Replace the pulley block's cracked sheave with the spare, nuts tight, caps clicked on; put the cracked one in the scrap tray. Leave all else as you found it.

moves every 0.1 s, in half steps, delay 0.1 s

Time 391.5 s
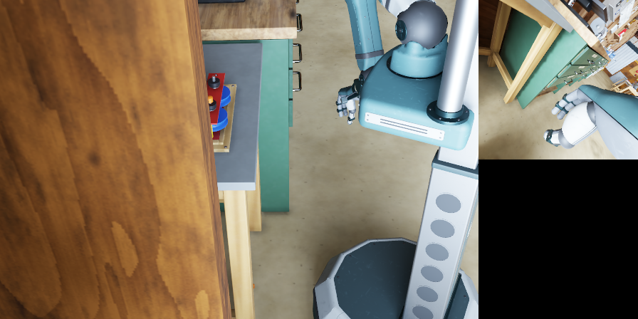C539 R571778639500600500469500595032t515524624i524570626m506570625e572646647

R500538500e500538500
R500538500e500538500
R500538500e500538500
R500538500e500538500
R500538500e500538500
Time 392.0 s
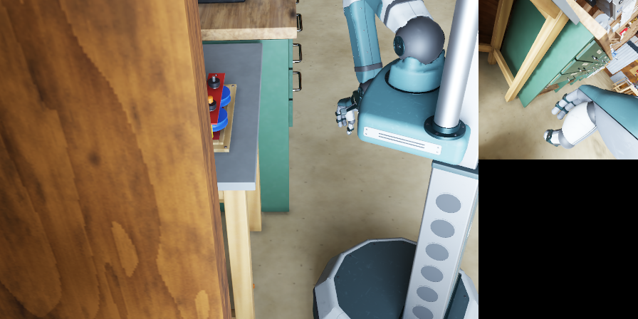C539 R571788639500600500469500595032t515524624i524570626m506570625e572656647

R500536500e502536499
R502536499e502536499
R502532499e501532497
R500528500e501526497
R500520500e499518498
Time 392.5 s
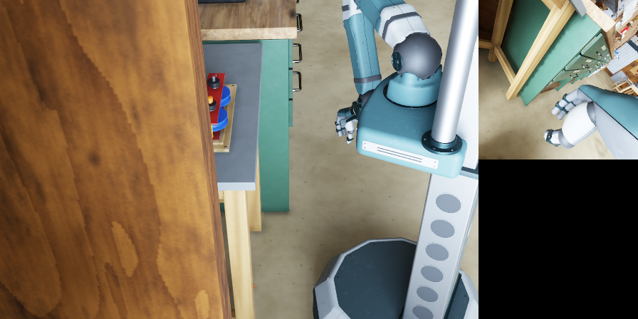C539 R571797639500600500469500595032t515524624i524570626m506570625e573664646

R500512500
hold
hold
hold
hold
R500504500
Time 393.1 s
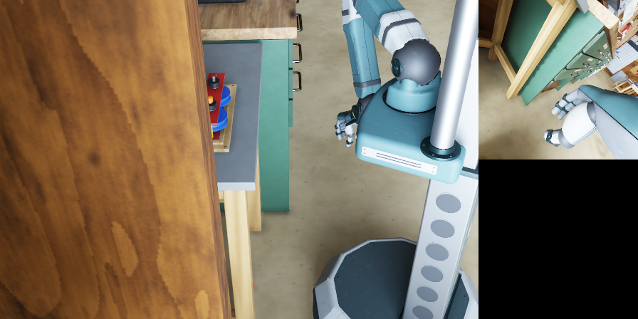C539 R571800639500600500469500595032t515524624i524570626m506570625e572666646

R500508500e500508500
R500516500e499516498
R500524500e499522498
R500530500e500530500
R500536500e500536500
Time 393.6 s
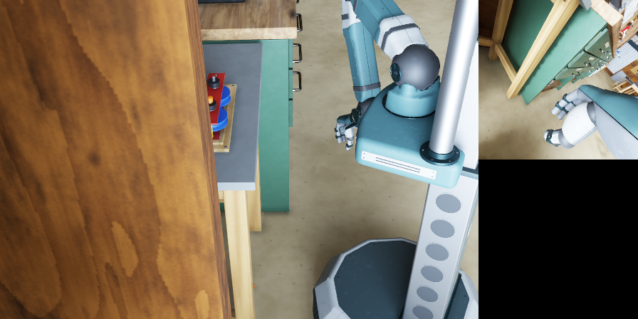C539 R571804639500600500469500595032t515524624i524570626m506570625e572671646

R500544500e500544500
R500550500e500552500
R500556500e499556503
R500556500e499558503
R500550500e501550502
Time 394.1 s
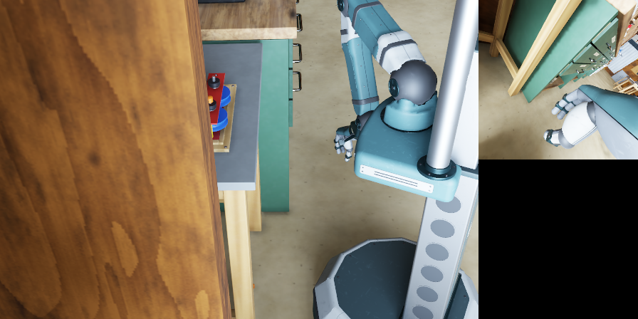C539 R571818639500600500469500595032t515524624i524570626m506570625e572684647

R500546500e500546500
R500544500e500544500
R500542500e500542500
R500542500e500542500
R500544500e500544500
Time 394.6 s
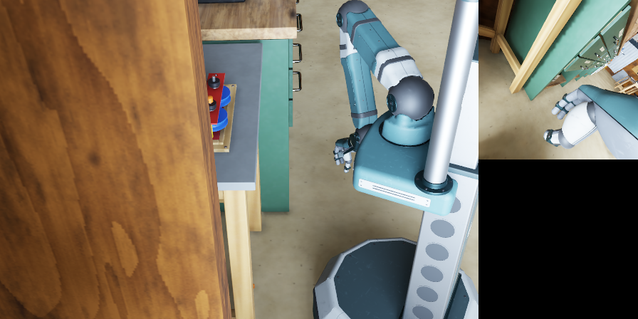C539 R571829639500600500469500595032t515524624i524570626m506570625e572696647

R500542500e500542500
R500540500e500540500
R500540500e500540500
R500542500e500542500
R500542500e500542500
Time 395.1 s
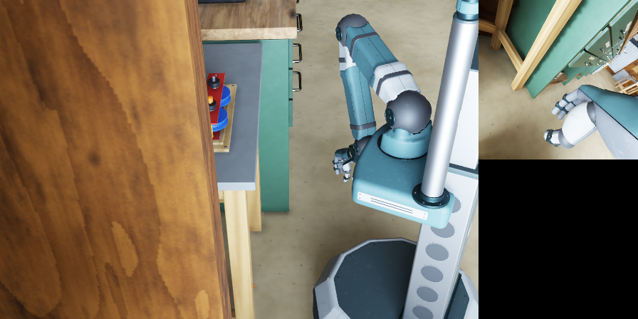C539 R571840639500600500469500595032t515524624i524570626m506570625e572707647

R500540500e500540500
R500540500e500540500
R500540500e500540500
R500540500e500540500
R500540500e500540500
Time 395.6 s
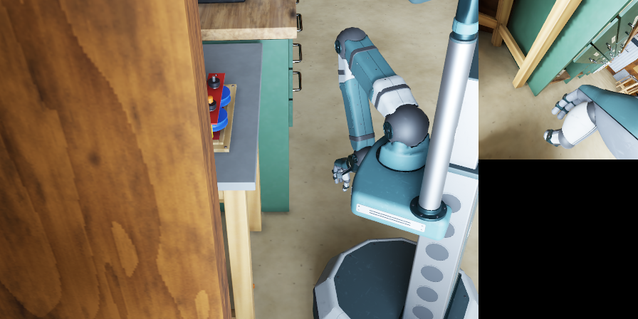C539 R571851639500600500469500595032t515524624i524570626m506570625e572717647

R500540500e500540500
R500540500e500540500
R500542500e500542500
R500544500e500544500
R500544500e500544500
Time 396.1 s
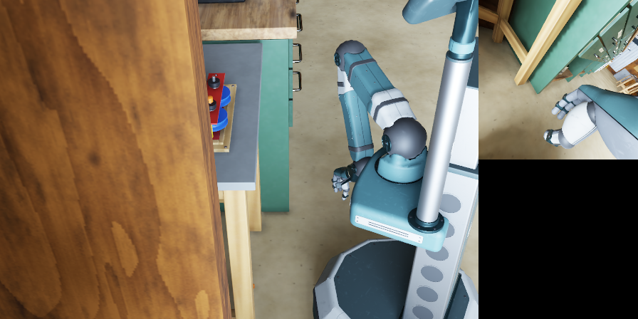C539 R571862639500600500469500595032t515524624i524570626m506570625e572728647

R500542500e500544500
R500540500e500540500
R500538500e500538500
R500538500e500538500
R500538500e500538500
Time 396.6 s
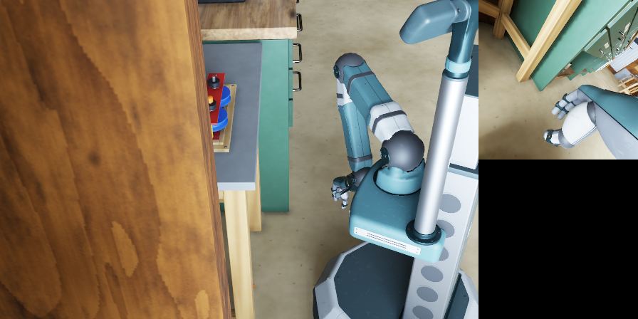C539 R571872639500600500469500595032t515524624i524570626m506570625e572738647

R500538500e500538500
R500538500e500538500
R500538500e500538500
R500538500e500538500
R500536500e502536499
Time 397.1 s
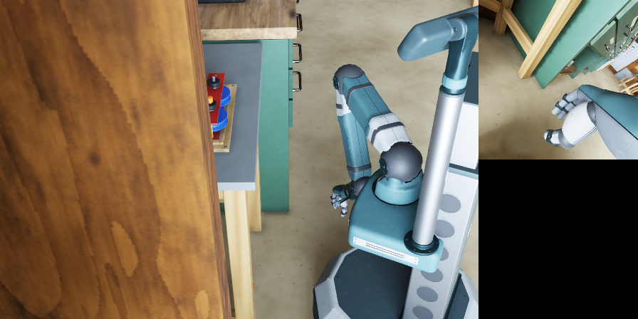C539 R571882639500600500469500595032t515524624i524570626m506570625e572748647

R500534500e501532497
R500526500e503526497
R500518500e501518497
R500510500
hold
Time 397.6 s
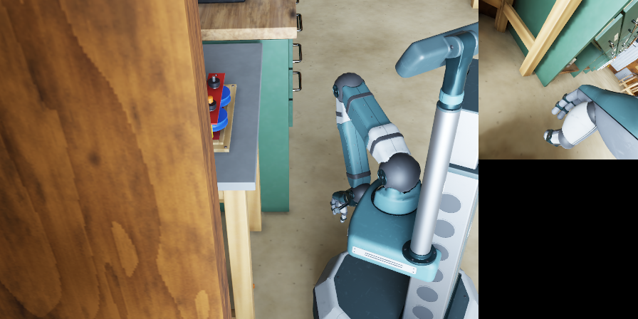C539 R571888639500600500469500595032t515524624i524570626m506570625e572754646

hold
hold
R485512496500494500500
R466522491500488500500
R443536485500478500500
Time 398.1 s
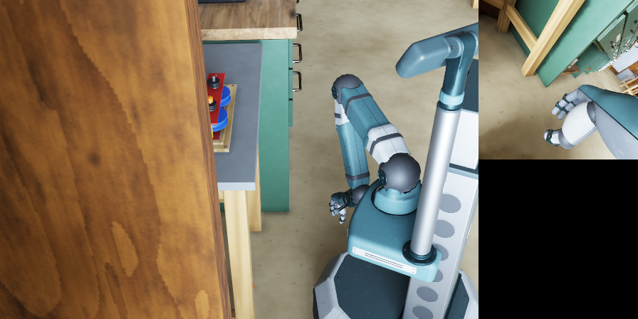C539 R568890638500600500465500594032t515524624i524570626m506570625e569756646

R427544482500472500500
R415550480500470500500
R410554478500470500500
R406554475500468500500
R404554474500470500500
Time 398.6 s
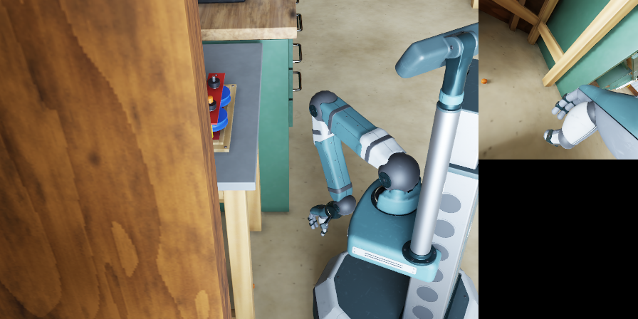C539 R547903634501600500441501581032t515524624i524570626m506570625e549767637

R404554474501472502500
R404556474501474502500
R406556473500474500500
R406554473500476500500
R406554473498478501500
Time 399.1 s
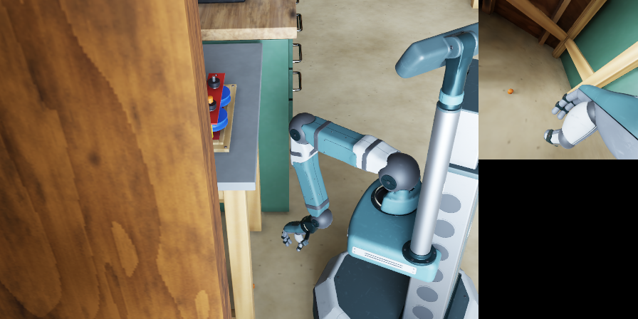C539 R523918628501600500424500565032t515524624i524570626m506571625e533779624

R404554474499480503500
R406554475501480502500
R408556474501480502500
R411560475500484500500
R416566477500486500500
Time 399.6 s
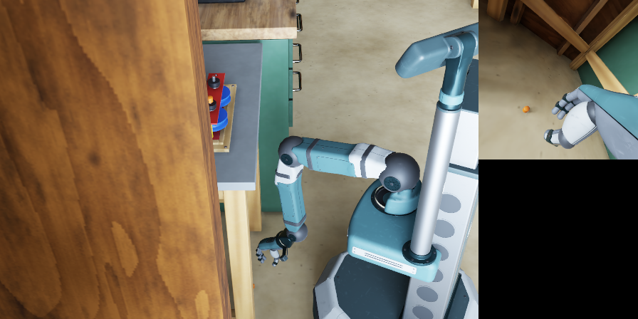C539 R499933622501600500414500550032t515524624i524570626m506571625e526792611

R429568481501488502500
R443564483501490502500
R458550488
R472536490500496500500
R485520496
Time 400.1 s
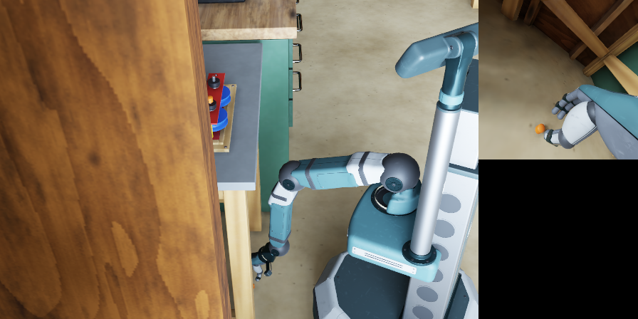C539 R485947618501600500410501543032t515524624i524570626m506571625e526808603

R495506498
R499498498501500502500
hold
R500500500
R501502502
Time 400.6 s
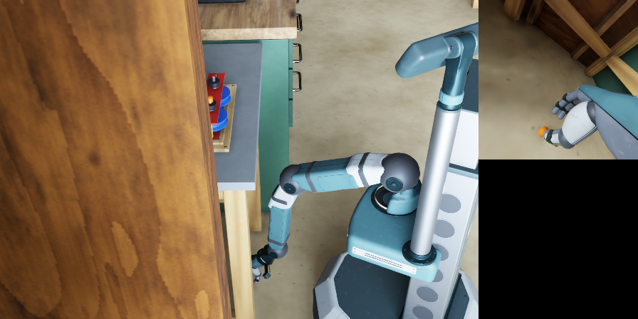C539 R484948618500600500410500543032t515524624i524570626m506571625e527809602

R504514500
R508528499
R508534499
R504532500
R503528501
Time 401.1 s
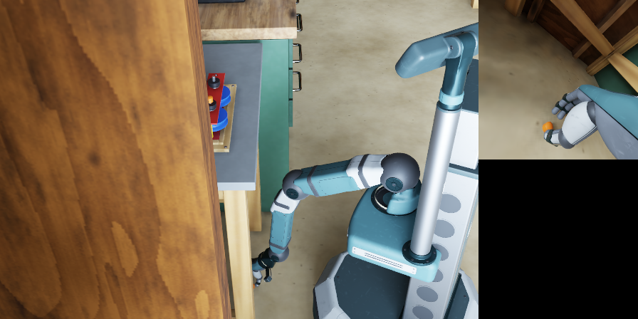C539 R486954618500600500410500543032t515524624i524570626m506571625e530816601

R502522499
R500512500
hold
hold
Rt500505500i500494500m500495500
hold
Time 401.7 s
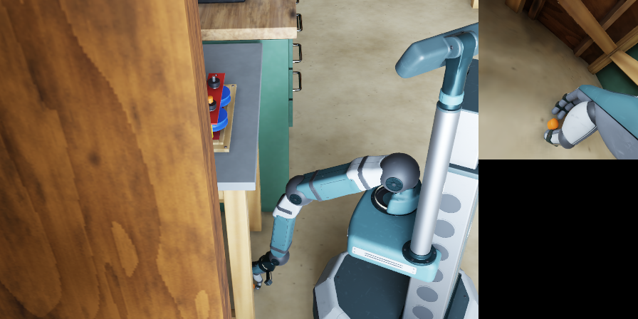C539 R486957618500600500410500543030t515525624i524569626m506569625e531819600

Rt500505500i500493500m500495500
Rt500504500i500493500m500495500
Rt500504500i500493499m500495500
Rt500504500i500492499m500494500
Rt500504500i500493500m500494500
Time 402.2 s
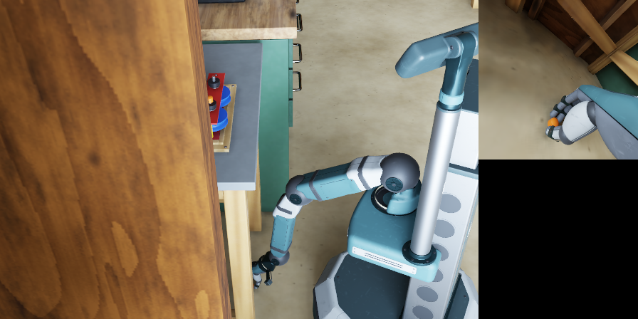C539 R486957618500600500410500543014t515531624i524559626m506561626e531819600

Rt500499500i500499500m500494500
Rt500503499i499499499m500499499
Rt501508497i499498498m500498498
Rt501513496i499495498m500497497
Rm500496498
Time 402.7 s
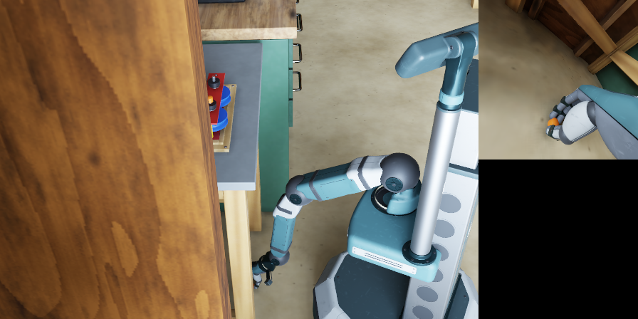C539 R486958618500600500410500543011t516533624i524558625m507559625e531819600

Rm499495498
hold
hold
R500492500
R500484500
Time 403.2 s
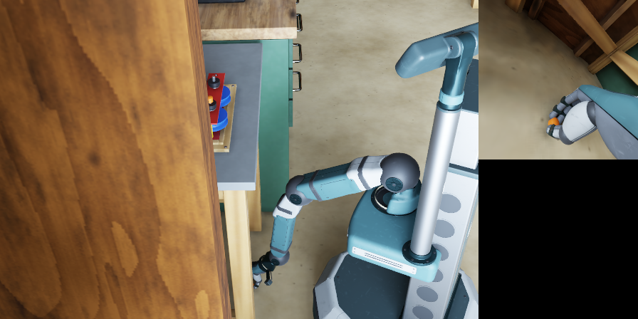C539 R486957618500600500410500543010t515533624i524558625m506559625e531818600

R500472500
R502462499
R504440500500502500500
R511420500
R527408497500502500500
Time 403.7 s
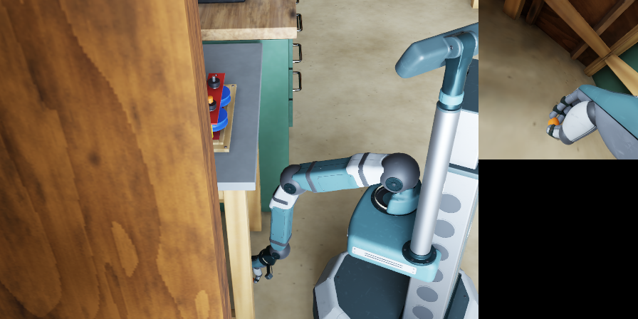C539 R487944618500600500410500544010t515533624i524558625m506559625e525804603

R547408493499504498500t500509498i499494498
R564412492499506498500
R572416491499506498500
R575420492500506500500
R575420492500508500500
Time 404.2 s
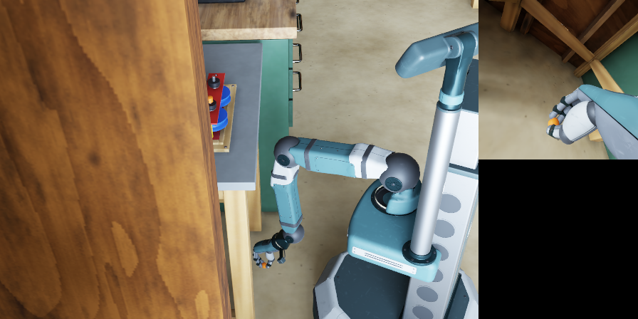C539 R503921616499600500412499548010t515533624i524557625m506559625e523781609

R577420491499508498500
R577420491499508498500
R577420491499510498500
R575420492499510498500
R570426491500510500500
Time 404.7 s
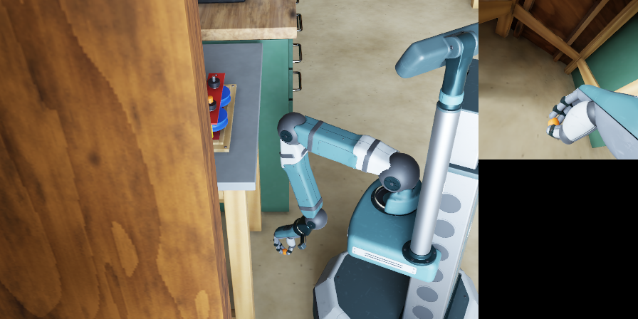C539 R522900613500600500416500555010t515533624i524557625m506559625e527763614

R562434493500510500500
R549450496499508498500
R534466498499506498500
R519484498
R506494499
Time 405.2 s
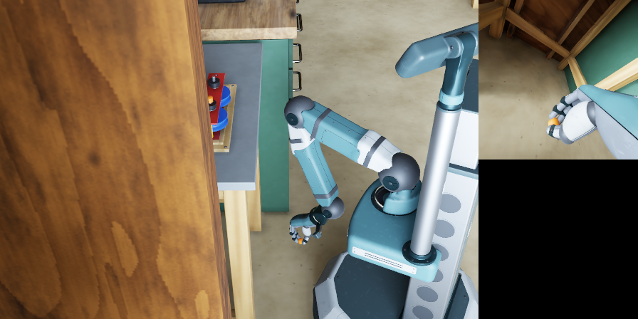C539 R533888612500600500420500560010t515533624i524557625m506559625e532754617

hold
hold
R501498502
R500494500
R500486500e500488500
R500478500e498480501
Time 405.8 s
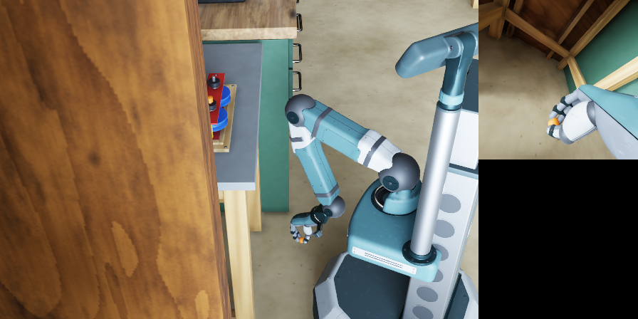C539 R533887612500600500420500560010t515533624i524557625m506559625e532752617

R500472500e498472501
R500466500e500468500
R500456500e500458500
R500450500e500450500
R500446500e502446499
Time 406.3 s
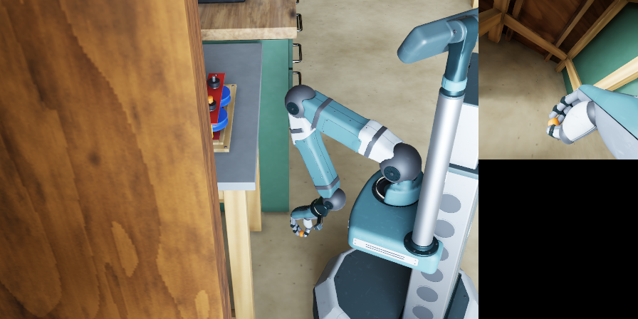C539 R533877612500600500420500560010t515533624i524557625m506559625e532742617

R500440500e504440498
R500444500e504444498
R500452500e502452499
R500460500e500460500
R500458500e500460500
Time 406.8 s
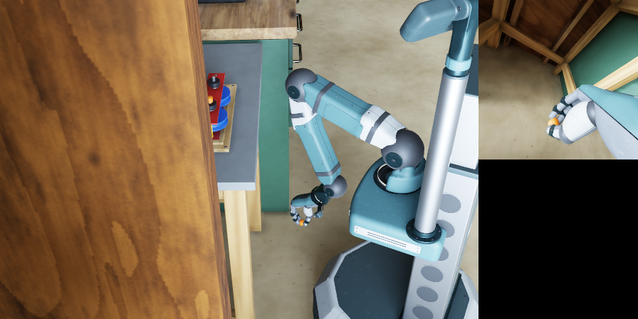C539 R533863612500600500420500560010t515533624i524557625m506559625e533728617

R500456500e500458500
R500454500e500454500
R500458500e500458500
R500458500e500460500
R500456500e500458500
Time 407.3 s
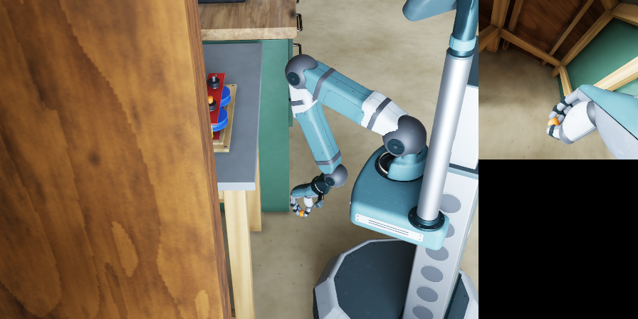C539 R533852612500600500420500560010t515533624i524557625m506559625e533717617

R500452500e500454500
R500456500e500456500
R500458500e500460500
R500456500t501510497e500458500
R500452500e500452500
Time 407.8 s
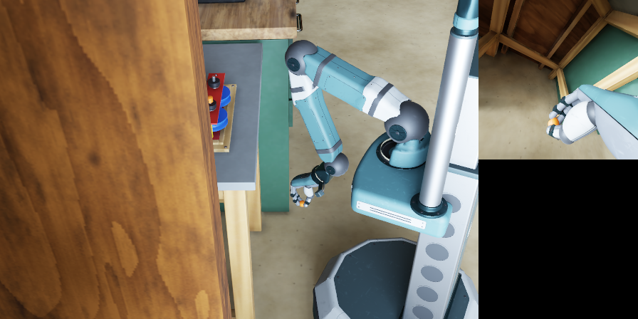C539 R533840612500600500420500560010t515533624i524557625m506559625e533705617

R500454500e500456500
R500456500e500456500
R500454500e500456500
R500454500e500454500
R500454500e500454500
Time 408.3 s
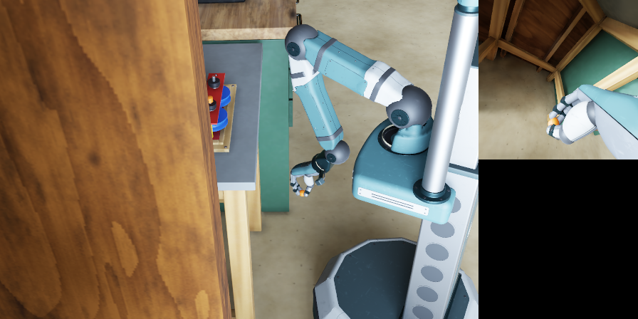C539 R533828612500600500420500560010t515533624i524557625m506559625e533693617

R500456500e500456500
R500456500e500458500
R500456500e500456500
R500456500e500458500
R500454500e500456500
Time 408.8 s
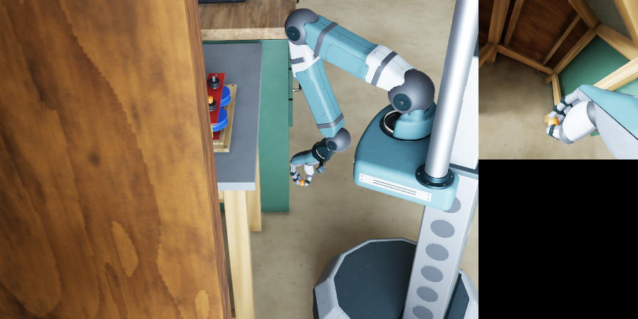C539 R533817612500600500420500560010t515533624i524557625m506559625e532682617

R500454500e500456500
R500454500e500454500
R500454500e500454500
R500456500e500458500
R500462500e499464503
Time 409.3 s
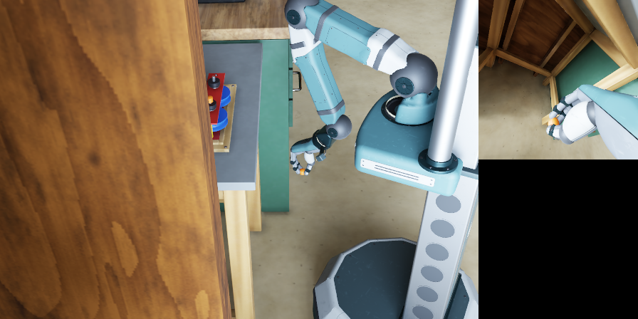C539 R533805612500600500420500560010t515533624i524557625m506559625e532670617

R501470502e497472503
R501478502e499480503
R500484500
hold
hold
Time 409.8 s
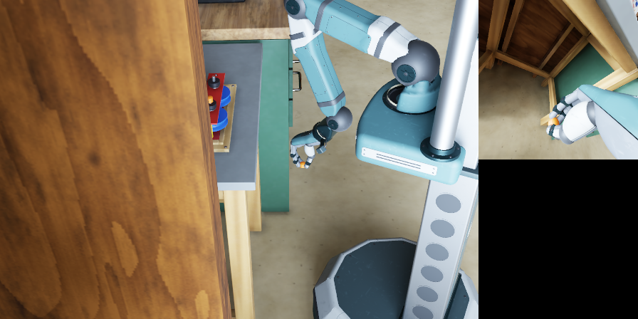C539 R533800612500600500420500560010t515533624i524557625m506559625e532665617

hold
hold
R500496500e498498501
R500490500
R500484500e500484500
R500476500e500478500
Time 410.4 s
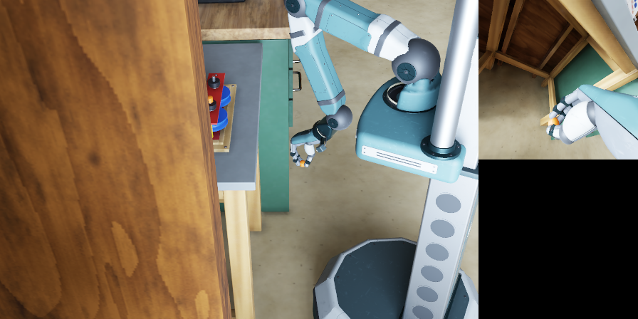C539 R533798612500600500420500560010t515533624i524557625m506559625e532663617

R500468500e500468500
R500462500e500464500
R500456500e500456500
R500448500e502448499
R500446500e504446498
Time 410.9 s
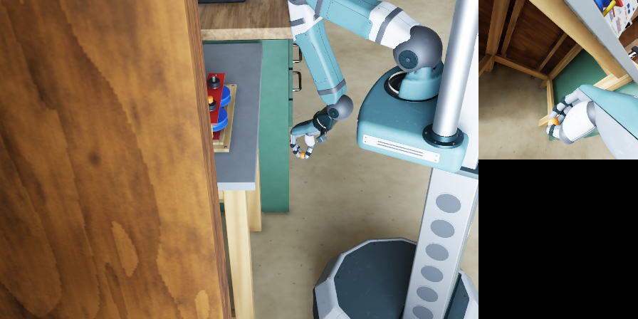C539 R533787612500600500420500560010t515533624i524557625m506559625e532652617

R500448500e502448499
R500452500e500452500
R500452500t502510497i498494498m501496499e500454500
R500454500e500454500
R500454500e500456500
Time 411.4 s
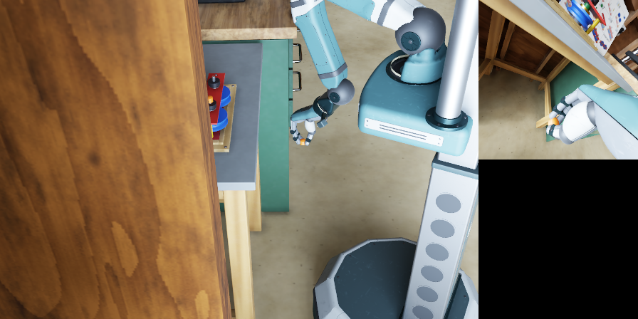C539 R533774612500600500420500560010t515533624i523557625m507559626e533639617

R500454500e500456500
R500452500e500454500
R500454500e500454500
R500456500e500458500
R500454500e500456500
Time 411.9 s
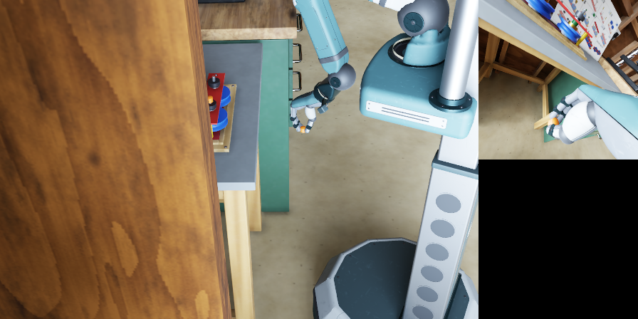C539 R533762612500600500420500560010t516533624i523557625m507559626e532627617

R500452500e500454500
R500452500e500452500
R500452500e500452500
R501454502e500456500
R501454502e500456500
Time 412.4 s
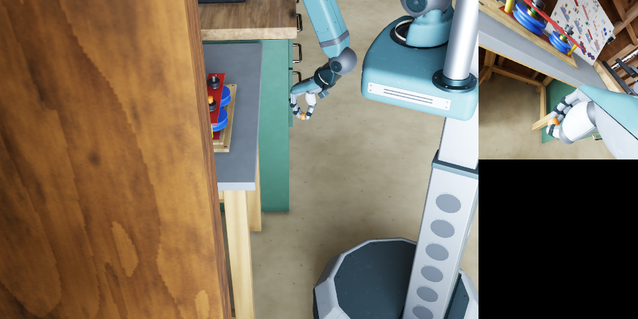C539 R533750612500600500420500560010t516533624i523557625m507559626e533615617

R500454500e500454500
R500452500e500452500
R500452500e500454500
R500454500e500454500
R500456500e500456500
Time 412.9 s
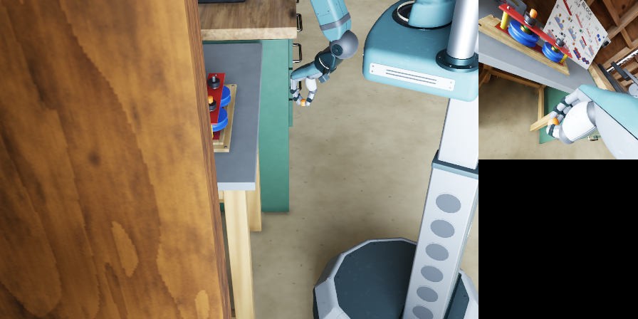C539 R533738612500600500420500560010t516533624i523557625m507559626e533603617

R500456500e500458500
R500454500e500454500
R500454500e500454500
R500454500e500456500
R500454500e500456500
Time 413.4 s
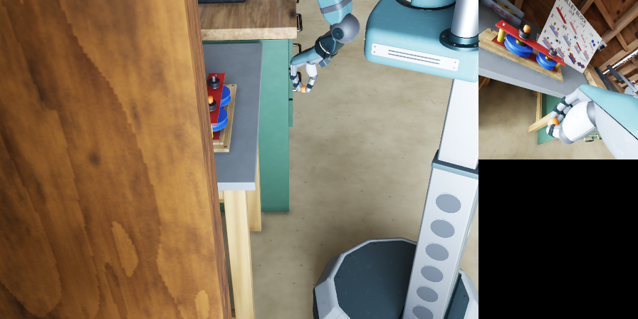C539 R533726612500600500420500560010t516533624i523557625m507559626e533591617

R500454500e500454500
R500454500e500456500
R500456500e500458500
R500462500e498464501
R500468500e497470503
